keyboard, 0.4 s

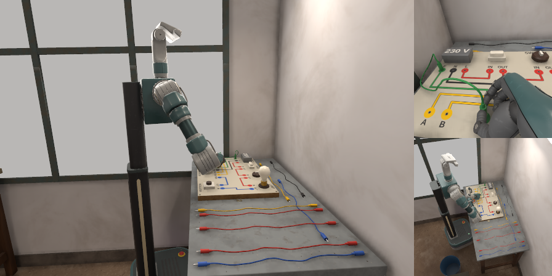R 55 475 1389, 8 75 65, 99 0 -12, 2, tips 18 34 106, 18 57 108, 7 45 62, -10 43 56, -22 42 51. Base. Camera 1323, 0 22 98, 100 2 0

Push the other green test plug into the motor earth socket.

> a2 f2 s2 k10 j1 x2 thumb 1 6 -4 index 2 -6 -4
